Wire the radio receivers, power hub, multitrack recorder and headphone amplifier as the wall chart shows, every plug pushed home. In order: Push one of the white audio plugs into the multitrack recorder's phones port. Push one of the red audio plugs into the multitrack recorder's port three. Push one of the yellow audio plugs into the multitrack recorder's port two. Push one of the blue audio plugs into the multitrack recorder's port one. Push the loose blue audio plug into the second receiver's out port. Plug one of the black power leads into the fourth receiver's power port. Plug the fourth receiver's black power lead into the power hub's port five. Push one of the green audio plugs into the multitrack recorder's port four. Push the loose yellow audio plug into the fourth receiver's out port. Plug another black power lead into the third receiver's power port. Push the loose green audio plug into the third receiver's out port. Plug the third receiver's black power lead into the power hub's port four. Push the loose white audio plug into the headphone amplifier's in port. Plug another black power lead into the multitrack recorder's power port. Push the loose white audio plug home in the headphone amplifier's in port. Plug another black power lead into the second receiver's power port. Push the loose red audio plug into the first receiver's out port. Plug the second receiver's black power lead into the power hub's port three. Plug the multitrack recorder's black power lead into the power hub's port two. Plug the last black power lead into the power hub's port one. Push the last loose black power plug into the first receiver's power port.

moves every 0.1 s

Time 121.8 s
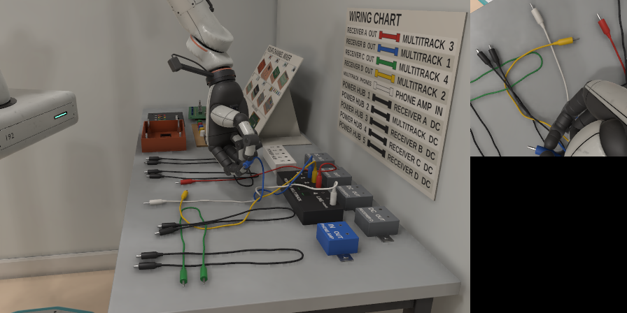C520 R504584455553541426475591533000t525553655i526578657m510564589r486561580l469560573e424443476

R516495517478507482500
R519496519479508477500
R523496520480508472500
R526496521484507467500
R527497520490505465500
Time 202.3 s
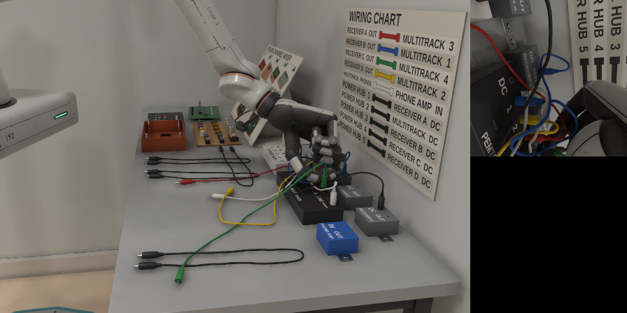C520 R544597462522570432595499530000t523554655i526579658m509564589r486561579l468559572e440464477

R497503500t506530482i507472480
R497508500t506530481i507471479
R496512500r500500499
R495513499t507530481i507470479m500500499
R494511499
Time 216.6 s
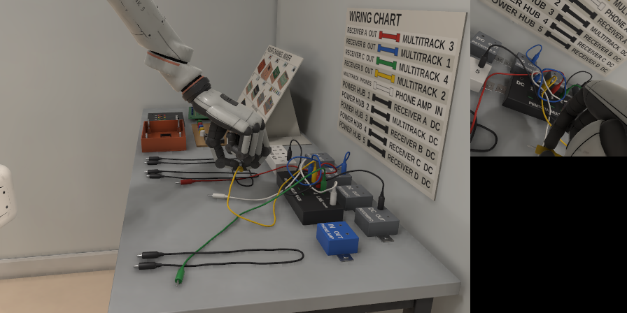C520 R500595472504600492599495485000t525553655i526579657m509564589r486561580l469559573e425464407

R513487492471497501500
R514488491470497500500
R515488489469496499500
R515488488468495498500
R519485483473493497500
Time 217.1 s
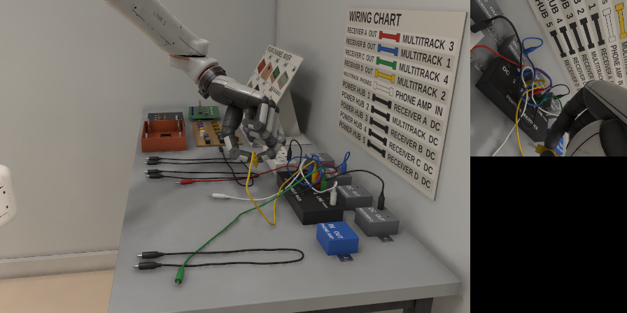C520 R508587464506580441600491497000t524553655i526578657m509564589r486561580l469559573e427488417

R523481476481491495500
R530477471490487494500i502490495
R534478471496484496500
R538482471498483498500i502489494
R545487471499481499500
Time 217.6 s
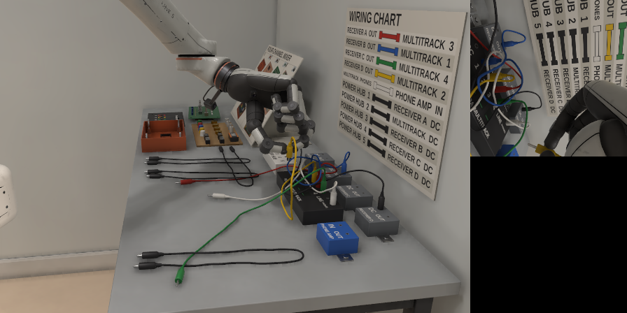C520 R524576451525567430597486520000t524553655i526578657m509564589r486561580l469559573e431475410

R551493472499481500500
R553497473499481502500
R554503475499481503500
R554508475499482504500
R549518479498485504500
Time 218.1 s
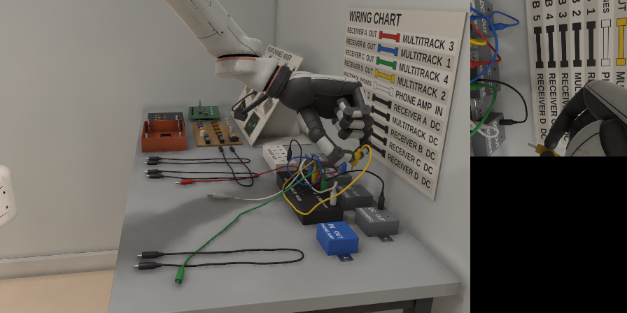C520 R557576436546566441583493556000t524553655i526578657m509564589r486561580l469559573e443467395

R541528484498487504500
R531534490499489503500
R522531496500492502500
R514523500500495501500
R507513501
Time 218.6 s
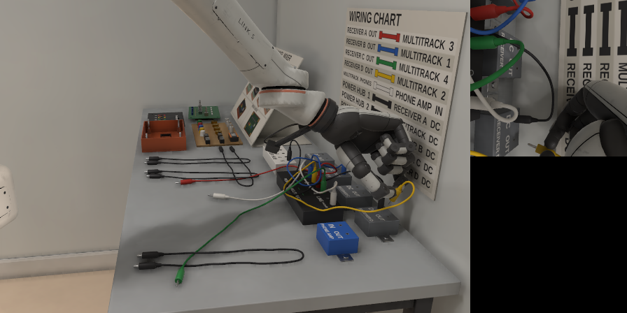C520 R572592432550567446573501568000t524553655i526578657m509564589r486561580l469559573e453480391

R503506501
Rt502509496i502491495
Rt501506497i501494496m500500499r500501499l500500499
Rt501505498i501495497
hold
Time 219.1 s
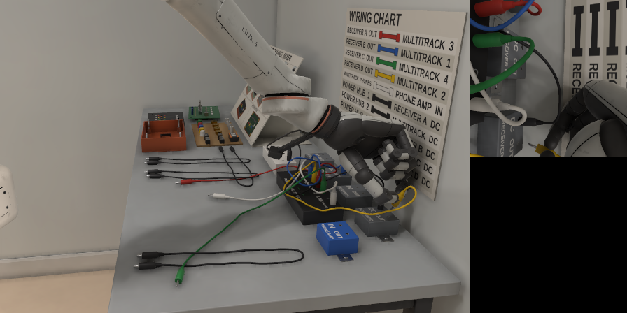C520 R574594432551568447572500569000t525553655i526578657m509564589r486561579l468559572e454482391

R499501498501500500500t501506497i501494496l501500500
R499506496
R499508496
R500507498
R500503499
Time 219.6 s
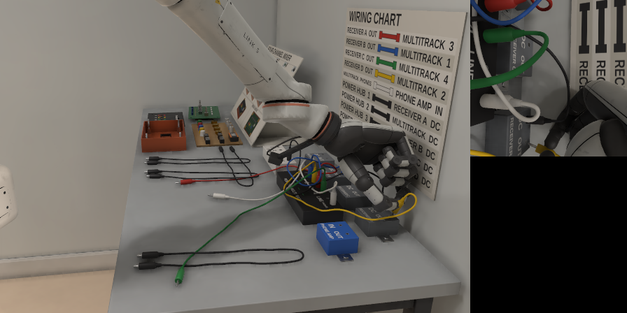C520 R574597431551568447572500569000t525553654i526579657m509564588r486562579l469559572e455484391

R498501498
hold
R499501500t501508497i502492496
Rt501509496i502490495
R498501498t501511495i502489494
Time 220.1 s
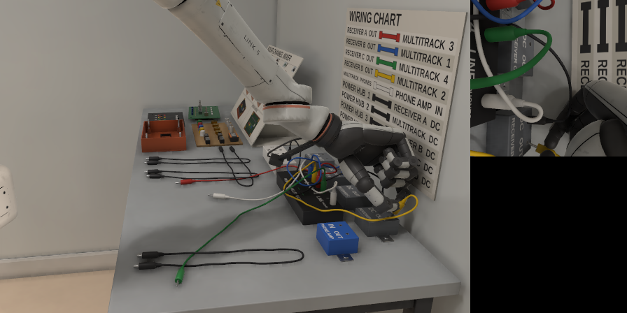C520 R574598431551568447573500569000t524553654i526579657m509564588r486562579l469559572e455484391

R497501498t502512494i502487493
R497501500t502514493i503486492
R497501502
R496501503
R495500502
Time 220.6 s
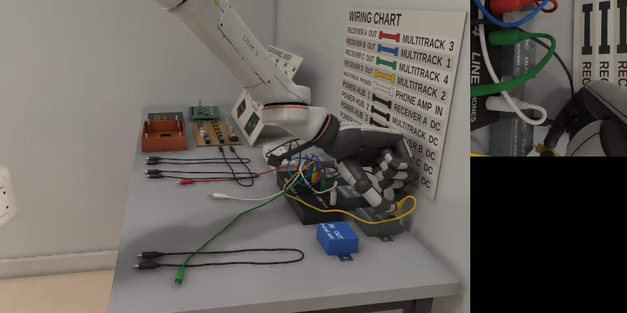C520 R573598432551568447573500569000t524553654i527578657m509564588r486562579l469559572e455484392

R495498502t502513494i501487493
R494498503t503514493i502485492
R493498504
R493499505i503485491
R493500505
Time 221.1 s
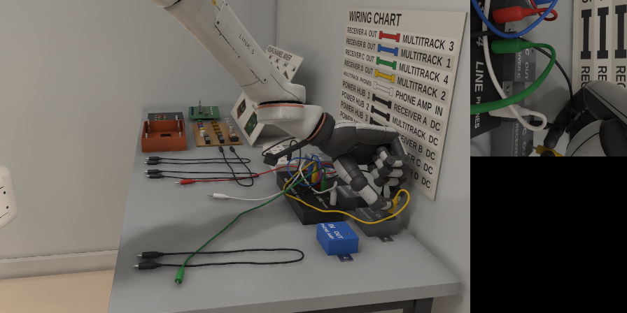C520 R571598433551568447572499569000t524554655i527579658m509564588r486562579l469559572e454484393

R494501503
R496501502
hold
hold
hold
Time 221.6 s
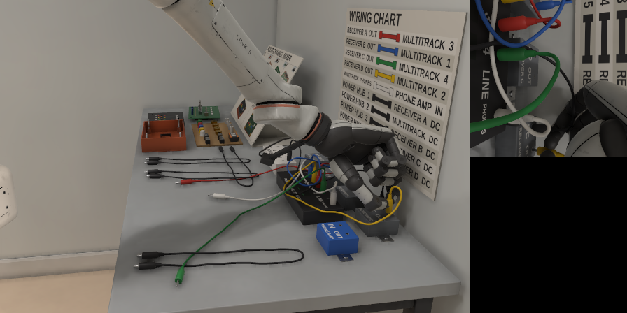C520 R570598434551568447572500569000t524553655i526579657m509564588r486562579l469559572e453484393

hold
hold
hold
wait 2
R498501499t503517491i504482488m500500501r499500500l501500501
R497503499t505526485i506474482r499499501
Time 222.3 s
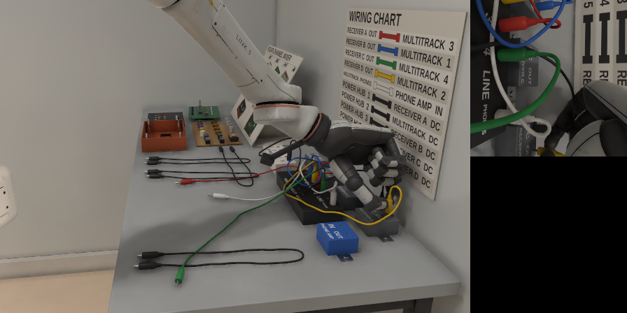C520 R570598434551568447572500569000t524554655i526579657m509564589r486562579l469559572e453484393

R497506499t505528483i506472480
R496509499t505530482i507471480
R496510498r500501499
R495511497500500500500
R495513497
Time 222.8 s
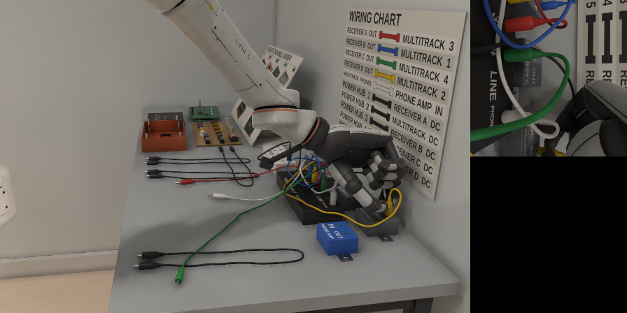C520 R570600435552568447573498569000t523555654i526580658m509564589r485562580l469559573e454485394

R496513498
Ri507469478
hold
hold
R496507498
R497503499
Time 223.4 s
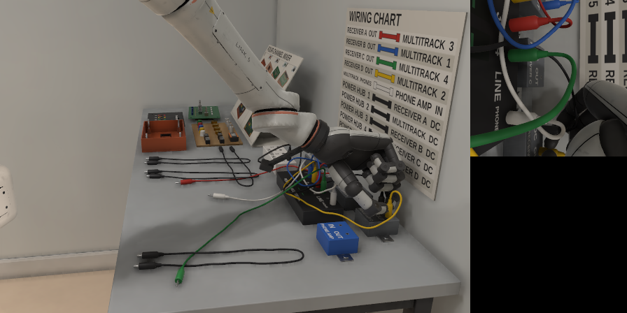C520 R570601435551568448573498569000t523555654i526580659m509564589r485562580l469559573e454486394

R498498499
R499496500
R499494500
R499493500
hold
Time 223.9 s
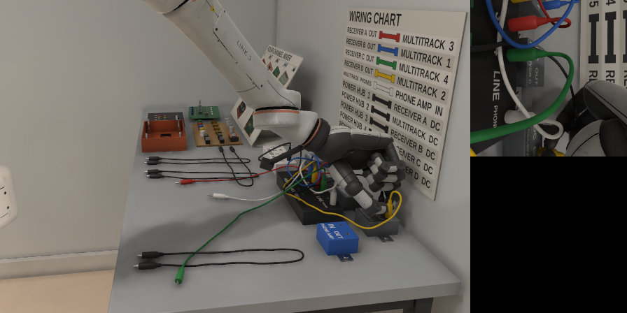C520 R570601434551568447573499569000t524555655i526580659m509564589r485562580l469559573e454485394

Rt506530481i507468477
R499494501
R499495501
R498501499
R498507498
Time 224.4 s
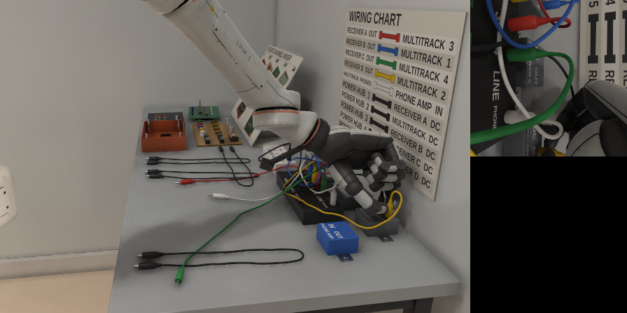C520 R570601434551568447572499569000t523555655i526580659m509564589r485562580l469559573e454485394

R497508498t506529482i507469478m500500499l500500499
R497507498t506527483i507471479
R498505499t504520488i505478485m500499503r500499502l501499502
R499503499t503505495i502493493m500497510r500498504l501499505
R499502499t502495499i500504497m499500511r500497512l501497510
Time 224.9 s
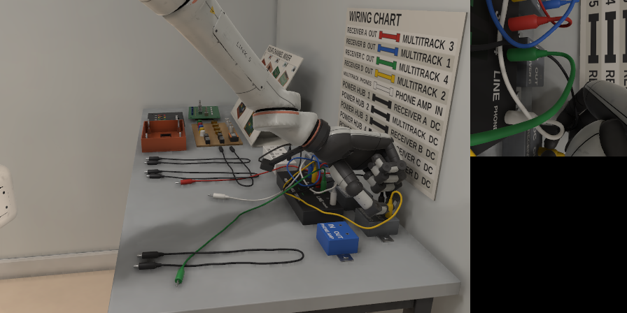C520 R570601434551568447573499569000t523554655i526579659m509562592r486560582l469558574e454486394

Rt502493500i500506498m499500508r500498507l501498506
R498497500t501493501i499507499m500500504
R497488500t500496501i499504500m500500504r500500503l501500502
R494476500t499500500i499500500m500500505
R491465499500500502500t500501500i500499501m500500505l500500502
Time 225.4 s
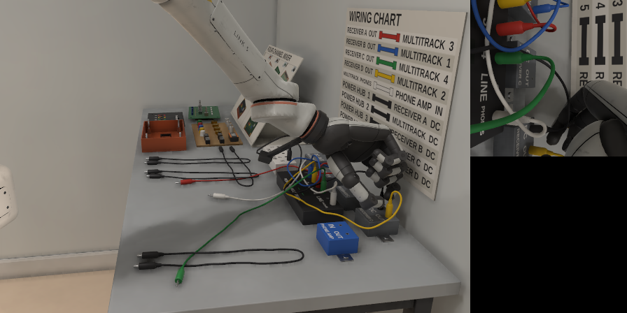C520 R568595435551568447572499569005t524548655i525586656m509562604r486558592l470556582e453482393

R485456498499499506500m500500503r500499502l500500502
R479451495498499511500i500499500r500499502
R468456492497498515500
R459465489497497517500l501499501
R454478488498497519500
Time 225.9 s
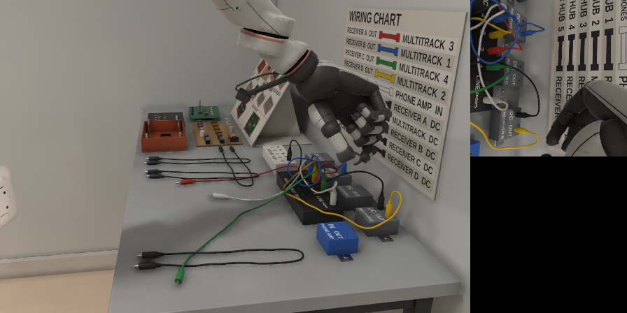C520 R552574432538576447566517573004t525548655i525586657m509562606r486557594l470556584e443458386

R453488488499496520500
R454495488499496521500
R456497488500495521500
R457499488501495522500
R457499487502494523500
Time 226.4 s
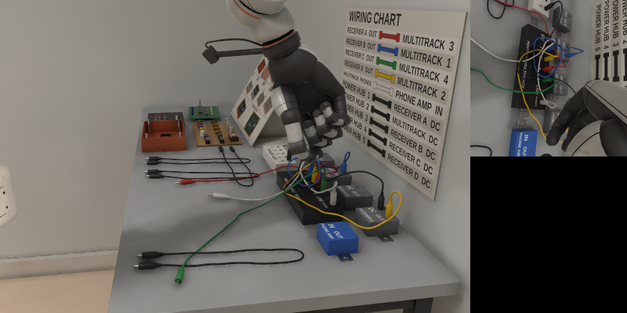C520 R527572426515585449548539579004t525548655i525586657m509562606r486557594l470555585e437446379

R455499487504493523500
R452499487506492524500
R451500486508492525500
R448504485510491525500
R448513485512491523500
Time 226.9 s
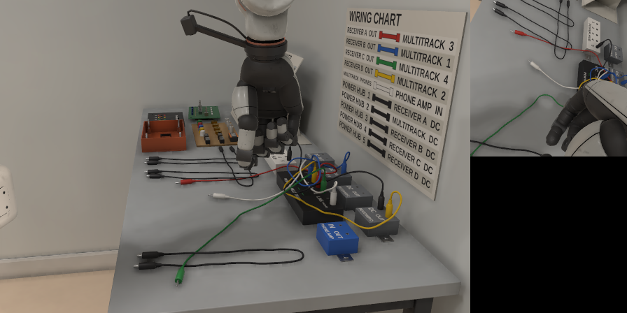C520 R501573420489591459518542589004t525548655i525586657m509562606r486557594l470555585e435441371

R452521486512492521500
R456532486512493520500
R461540488512493517500
R466544489512495514500
R471541491510497510500
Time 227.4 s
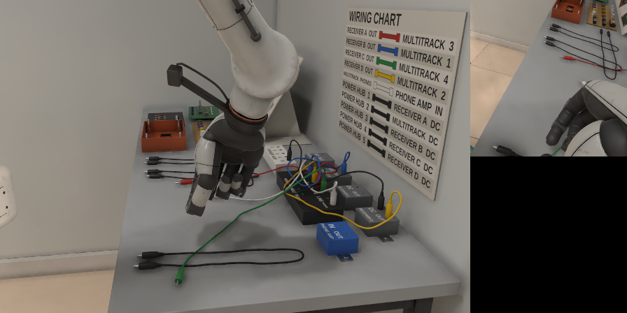C520 R476593414464590477493522597004t525548655i525586657m509562606r486557594l470555585e445448368

R475535493507498507500
R481528496505498504500
R488518497503499502500
R493509498
hold
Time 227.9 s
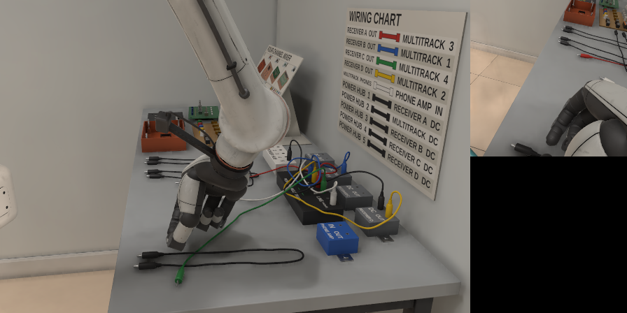C520 R469604413459589481489516598004t525548655i525586657m509562606r486557594l470555585e452456369

hold
hold
R496500499
R492502499
R486504499500499500500
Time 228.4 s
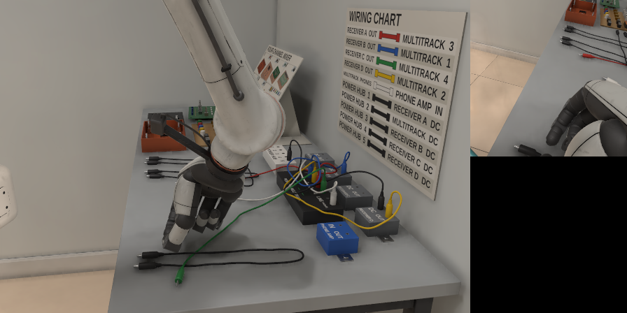C520 R467605413459589481489516598004t525548655i525586657m509562606r486557594l470555585e452456370

R482507498
R483512498500499500500
R488515498
R493512499
R497507499
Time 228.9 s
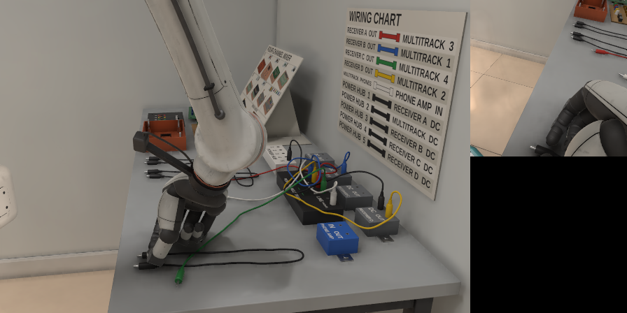C520 R460611412459589481488516598003t525548654i525585656m509562606r486557594l470555585e452458372

R499503499
hold
Rt499504501i500496501
hold
Ri500496501
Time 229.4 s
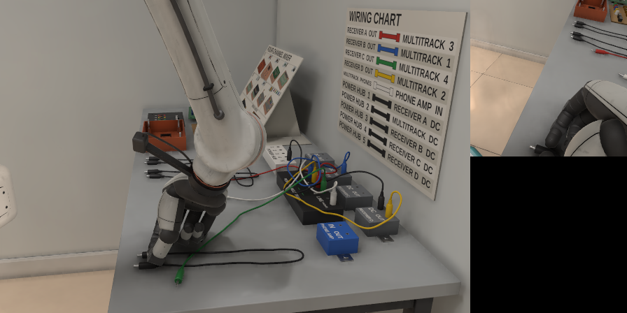C520 R460611413460589481488516598000t525552655i526581656m509562606r486557594l470555585e452458372

Rt499498500i500496500
Ri500496500
Rt499500500i500500499
Rt500503499i500500499m500500497r500500498l500501498
Rt500504499i500499499m500499495r500500496l501500496
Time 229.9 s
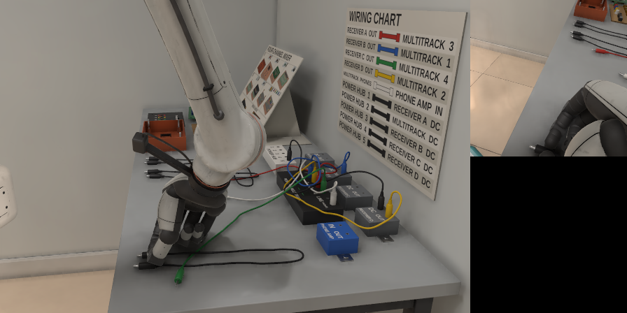C520 R460611412460589480488516598000t525552654i526579656m509562604r486557593l470556584e452458372

R499500499m500499495r500500496l501501496
R499496499m500500495r500500496l501501496
R499491499m500500495r500500496l501501496
R499487499m500500496r500501496
R499489499t500502500i500499500m500500496r500501496l500501497
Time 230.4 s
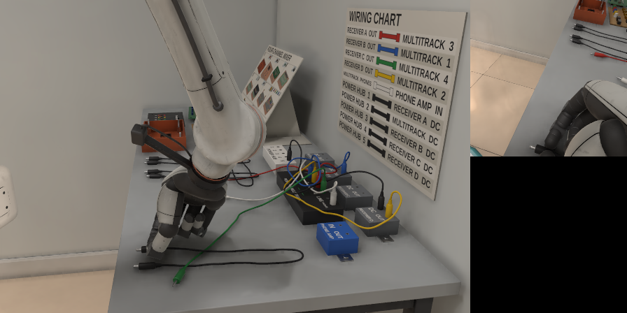C520 R460608412460589481488516598000t525552654i526579656m509561597r486557586l470557578e451456371

R499494499m500501498r500502498
Rm500501500l500501500
Ri501498499l500500501
hold
R499497500t500504498i501496498
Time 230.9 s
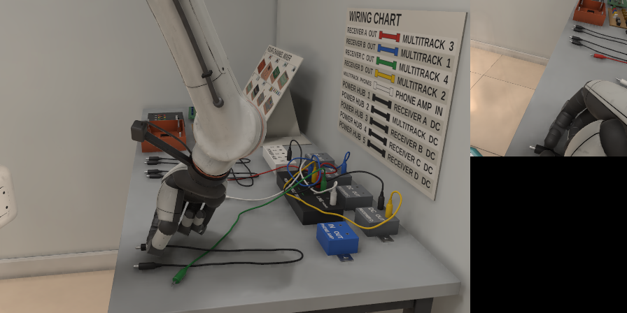C520 R460607412459589481488516598000t525553655i527579656m509562596r486559585l469558577e450455371

R499493500i500495498m500501497r499501497l500500498
R503485502500500499500t500505498m500500496l500501497
R511475506498501498500m500500496r499501496
R522469512496502496500i501495497m500501496r500501497l500501497
R533468519495502493500t501507497i501493497
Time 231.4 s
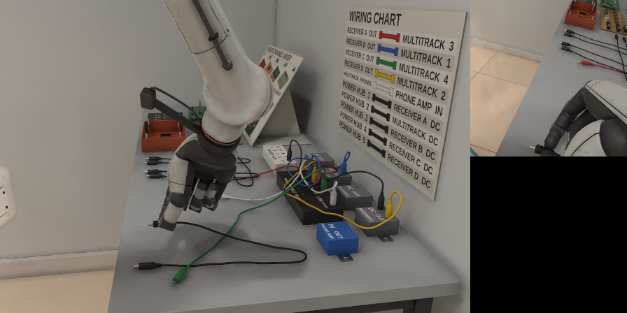C520 R468596416463590478491520598000t525553655i526579657m509564590r486560580l469559573e446450370

R540470523494503491500t501508496i502492496r500501498
R543470525493504489500t501509496i502491496
R544470525493505487500t501508496i502493496
R543470526493505485500t501509496i501492495
R543471526493506483500t501510495i501490494
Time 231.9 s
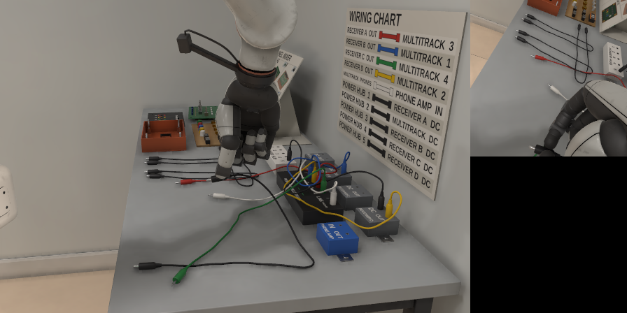C520 R493580430482593468505533594000t525553655i526579657m509564589r486561579l468559572e440446373

R542472526494507482500t501511495
R543472526495507480500
R544473526496507479500
R544478526497507478500
R546483527498507478500
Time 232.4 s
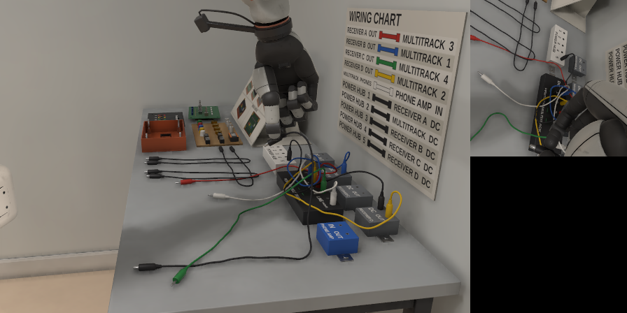C520 R517568442507592461529536589000t525553655i526579657m509564589r486561579l468559572e436446379

R547489528499507478500
R548495528500506478500
R548501528501505478500
R548509527502505479500
R544520525503504481500
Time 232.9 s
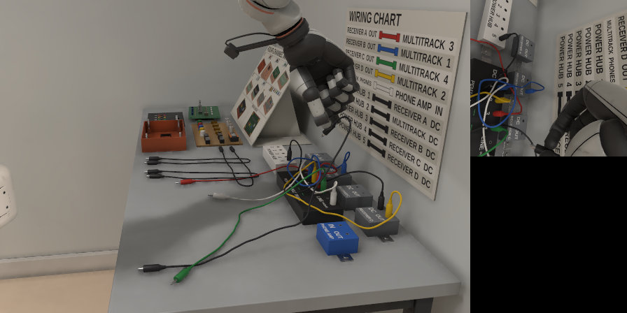C520 R547568459535584458553519583000t525553655i526579657m509564589r486561579l468559572e441459390

R539532522503503482500
R533541518503502483500
R528545515503501485500
R522541510502500488500
R517535506502500491500
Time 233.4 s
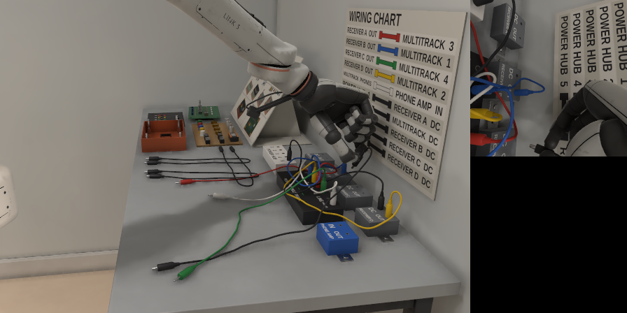C520 R564589467551575459560503580000t525553655i526579657m509564589r486561579l468559572e448485400

R512525503502499494500
R507515500501499496500
R503507499t501512494i502489494r500501500
Rt501510495i502490495
Rt500507497i501494497m500500499r500501499
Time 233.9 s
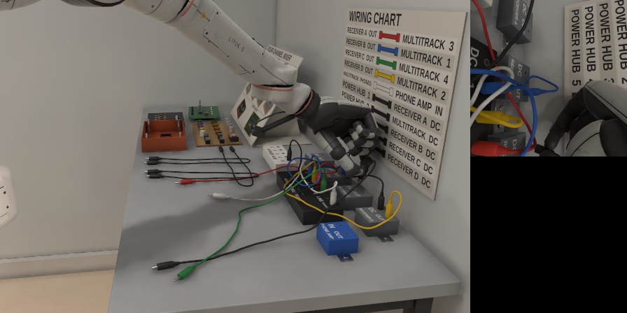C520 R567595468555574460560499580000t525553655i526579657m509564589r486561579l468559572e450494401

Rt500505498i501495498
hold
hold
R497501500t500507497i501493497r499500500
R496503500499500500500
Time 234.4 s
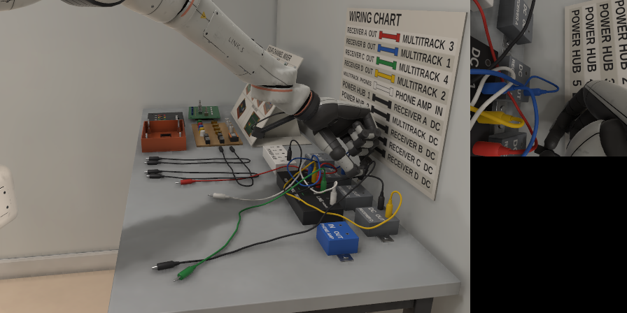C520 R567595468555573460559499580000t525553655i526579657m510564588r486561579l468559572e450494401

R496504500i501493496
R498504499t500508496
R498504499
R499504499
R500502499
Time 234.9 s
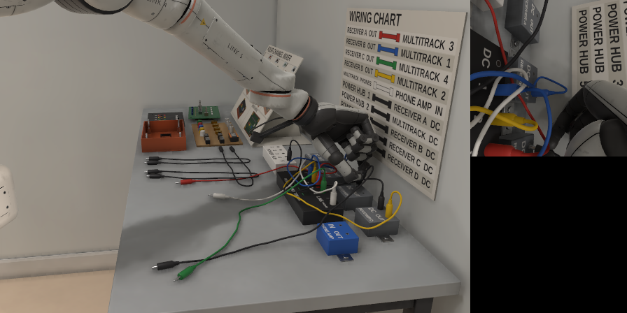C520 R567598468555573459559500580000t525553655i526579657m510564588r485561579l468559572e450496402

R501501498
R502499498
R502499498
R499499499
R496500500
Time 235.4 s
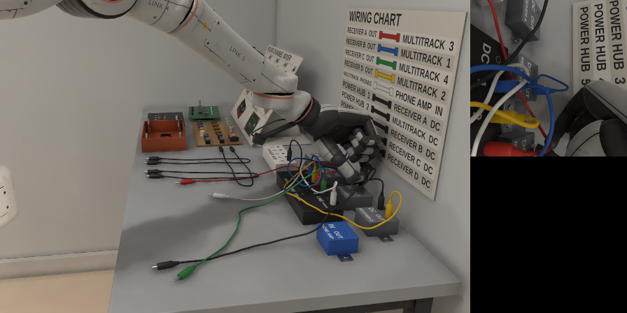C520 R568599468555573459559500580000t524553655i526579657m510564588r485561579l468559572e450497401

R495499500
Ri502492496
hold
hold
hold
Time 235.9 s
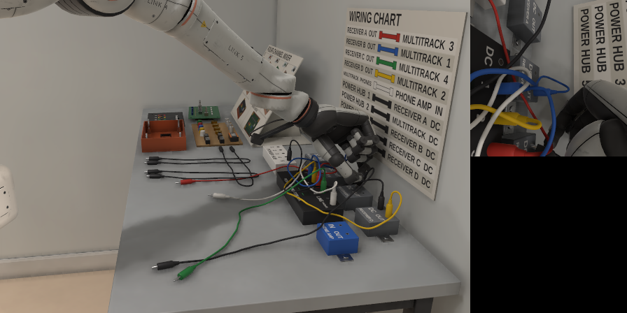C520 R567599468555573459559500580000t524553655i527579657m510564588r485561579l468559572e450497402

R499499499
R498499499
R496498500
R495498502
R495498502
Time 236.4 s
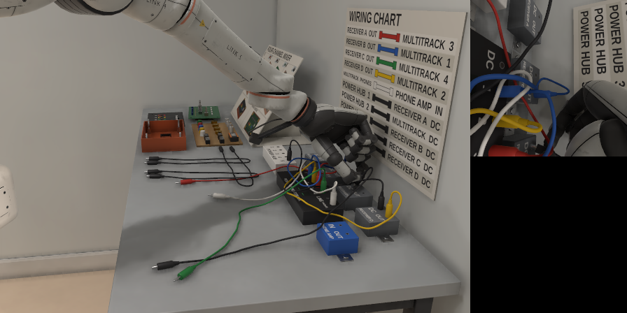C520 R566599469555573460559500580000t524553655i527579657m510564588r485561579l468559572e450496402

R495498502
R495498502
R495499501
R497500500
R498500499
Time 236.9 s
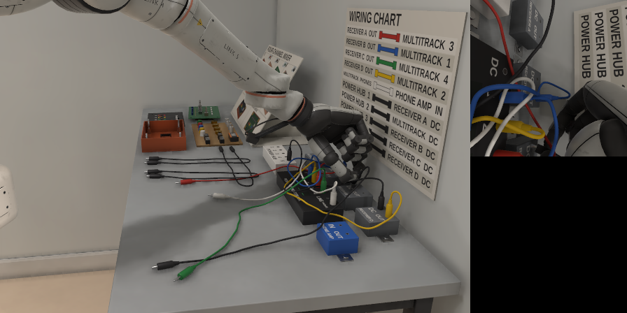C520 R564599469555573459559500580000t524553655i527579657m510564588r485561579l468559572e449496403

hold
Rt502509496i501491495
Rt502511495i501490494
Rt502512495i502488494
R499498499t503514493i503486492
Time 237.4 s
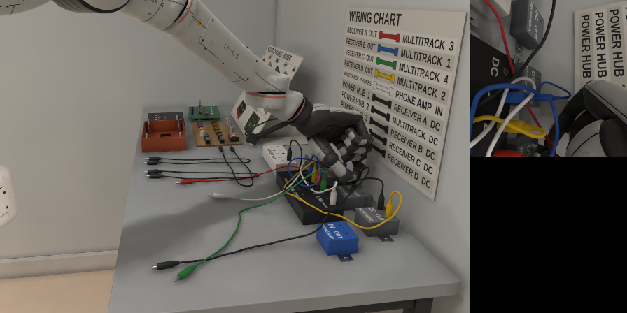C520 R564599469555573460559500580000t524553655i526579657m510564588r485561579l468559572e449496402

R499496499t503516492i503485491
R501495498t502514493i502486492
R503494497t501509496i501491495
R505497496501500500500t501507496i501493496
R505499496
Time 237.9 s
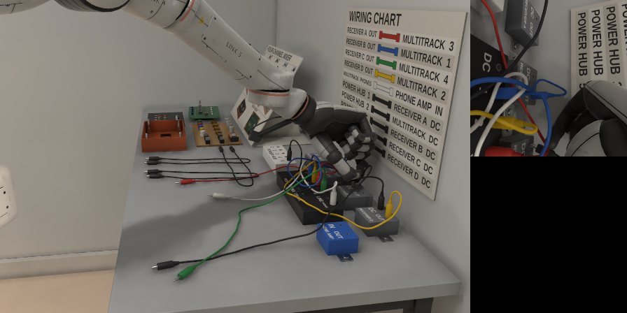C520 R566598468555573460559500580000t524553655i526578657m510564588r485561579l468559572e449495402

R504501496
hold
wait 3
R499498499
hold
R499499498
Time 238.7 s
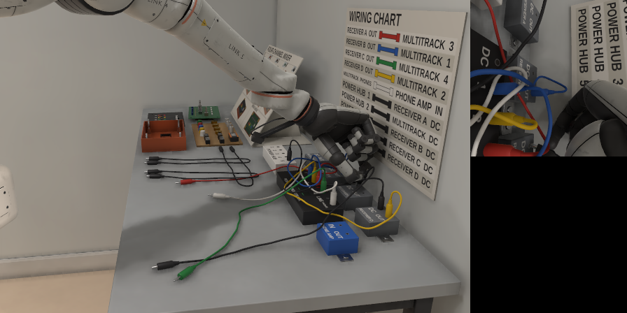C520 R567598468555574460559500580000t524553655i526578657m510564588r485561579l468559572e450496401

R499502498
R500502499
R502501499
R502500498
R501500498
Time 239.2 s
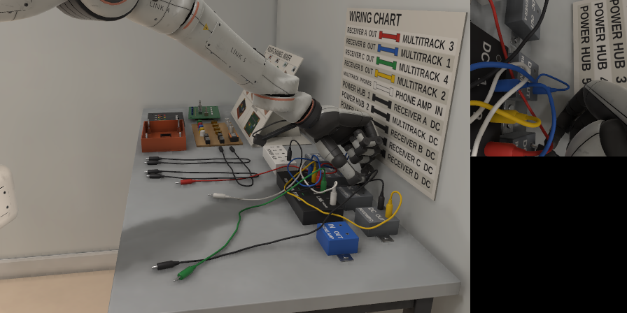C520 R568599467555574460559500580000t524553654i526579657m510564588r485561579l468559572e451498401

R498500499
R496500500
hold
Rt502509497i502492496
Rt502510496i502490495
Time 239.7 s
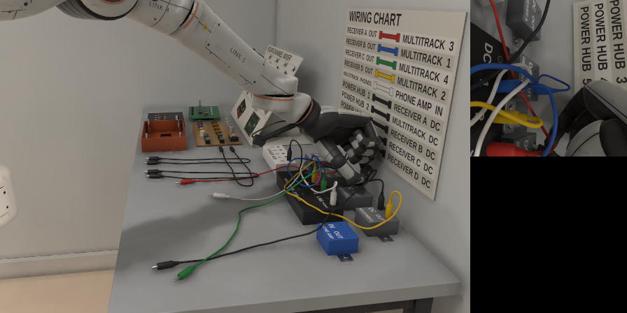C520 R568600468555574460559499580000t523553655i526579657m510564588r485561579l468559572e450498401

Rt502512495i502489494
Rt502513494i502487493
Rt503515493i503485492
R497499500t503516492i503485491
R495498501
R495498502
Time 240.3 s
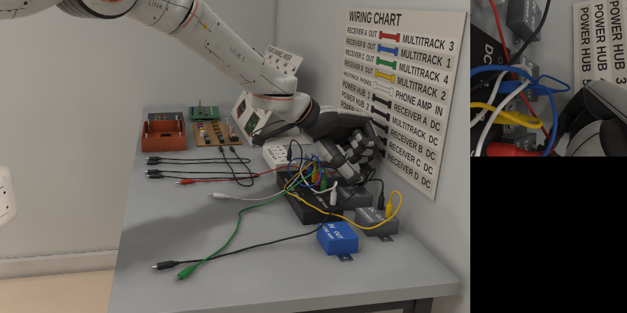C520 R567599468555574460559499580000t523554655i526579657m510564588r485561579l468559572e450497401

R494498502
R493498503
R493499503
R493500503
R494500502
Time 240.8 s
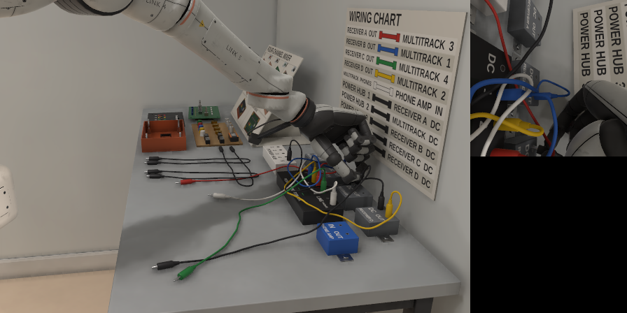C520 R566599469555573460559499580000t523554655i526579658m510564588r485561579l468559572e449497402

R496500500
R497501499
hold
hold
R498497499
